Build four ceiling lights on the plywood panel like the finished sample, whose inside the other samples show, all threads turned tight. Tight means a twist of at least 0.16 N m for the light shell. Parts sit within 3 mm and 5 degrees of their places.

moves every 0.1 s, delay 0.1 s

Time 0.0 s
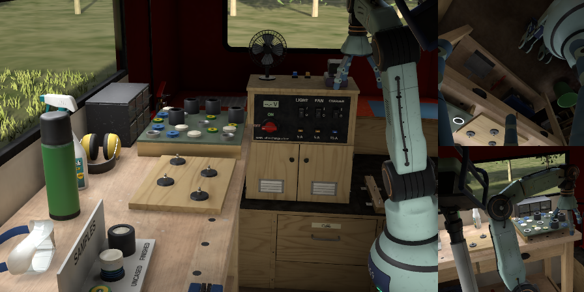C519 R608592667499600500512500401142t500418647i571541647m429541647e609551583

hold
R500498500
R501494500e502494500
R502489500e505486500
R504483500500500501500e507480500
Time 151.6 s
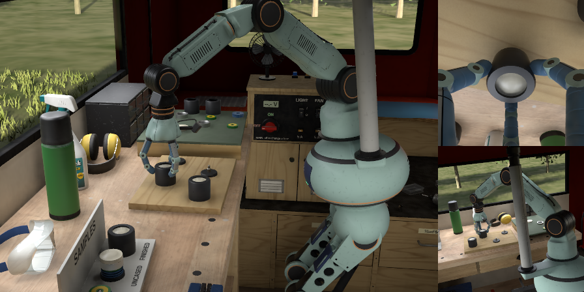C519 R462636593500600500450500414052t500466646i530517646m471517646e529534633

R500500499500555500500
R500500499500555501500
R501500499500554501500
R500500499499555500500
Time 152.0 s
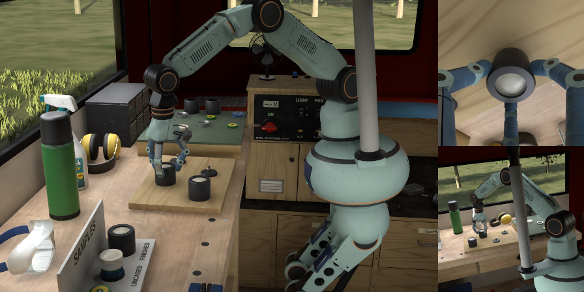C519 R462636593500600500402500479052t500466646i529517646m471517646e529534633

R500500499499555500500
R500499499500555501500
R500499499500554501500
R500499499500555500500
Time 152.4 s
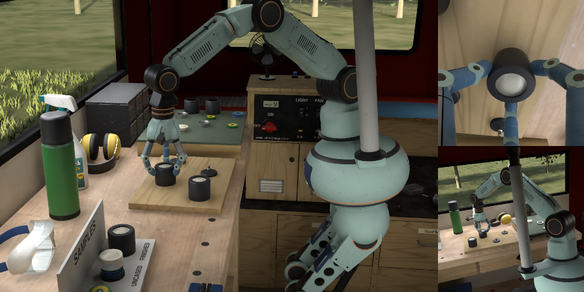C519 R462636593500600500419500559052t500466646i529517646m471517646e529534633

R500499499500556500500
R500499499500554501500
R500499499500554501500
R500499499500555501500
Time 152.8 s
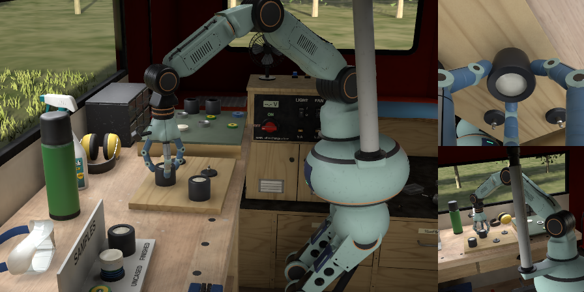C519 R462636593500600500488500599052t500466646i530517646m471517646e529534633

R500499500500555500500
R500499500500551500500t500508498i489493497m511492496
R500499500500531500500t500503499i496498499m504497499
R500499500500512500500t500499500i501501500m499501500
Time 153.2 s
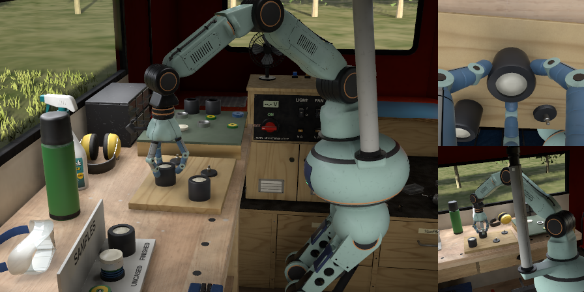C519 R462636593500600500557500582052t500466646i530517646m471517646e529534633

Rt500497500i502502500m497502500
Rt500496500i503502500m496502500
Rt500497500
Rm497501500
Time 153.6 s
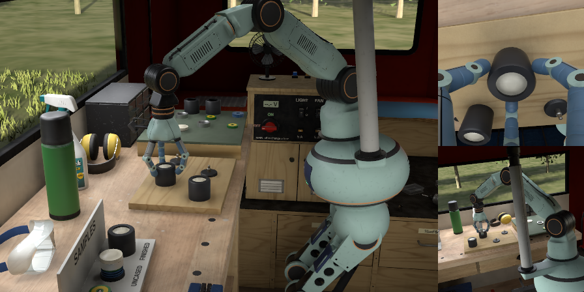C519 R462636593500600500572500570058t500463646i532518646m469519647e529534633

Rt500499500
R500500500500496500500
R500500500500479500500
R500500500500461500500
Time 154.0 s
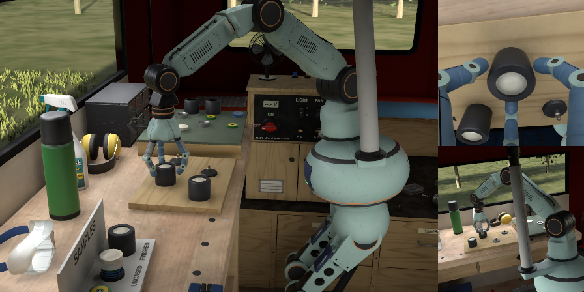C519 R462635593500600500567500574063t500461646i534520646m466520647e529534633

R500500500500453500500
R500500500500451500500
R500500500500451500500
R500500500500450500500
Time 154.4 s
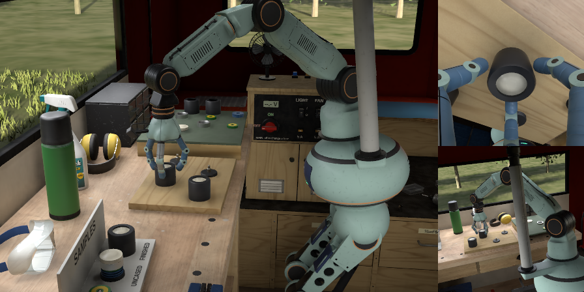C519 R462635593500600500502500600063t500461646i534519646m466520647e529534633

R500500500500451500500
R500500500500451499500
R500500500500452499500
R500501500500450500500t500504500i496498500m504497500
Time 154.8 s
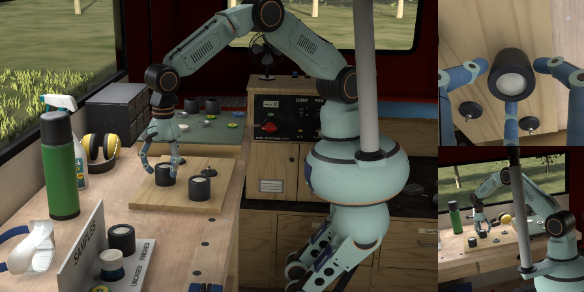C519 R462635593500600500434500575063t500461646i534519646m466520647e529534633

R500500500500450500500
R500500500500454500500t500504500i496498500m504497500
R500501500500472500500t500504500i496498500m504498500
R500501500500491500500t500504500i500499500m500501500
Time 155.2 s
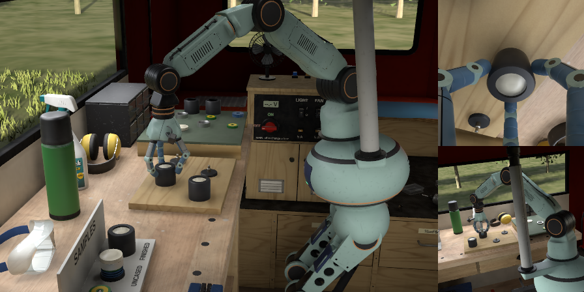C519 R462636593500600500401500516056t500465646i531518647m468517647e529534633

Rt500502500i497498499m504499499
Rt500506498i491494497m510495497
Rt500510497i485491495m516491495
R500501500500503500500t500511496i484491494m517491494
R500501500500520500500t500511497i485491495
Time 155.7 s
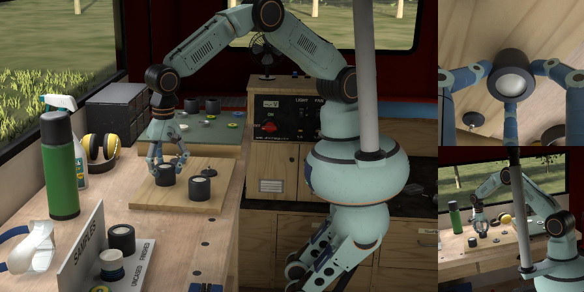C519 R462636593500600500401500513053t500466646i529517646m470517646e529534633

R500500500500538500500i485492495
R500500500500547500500
R500500500500549500500
R500500500500548500500
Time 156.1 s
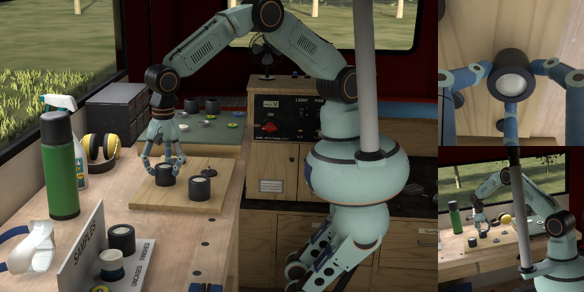C519 R462636593500600500423500564052t500467646i530517646m470517646e529534633

R500500500500548500500
R500500500500548501500
R500500500500548501500
R500500500500548500500
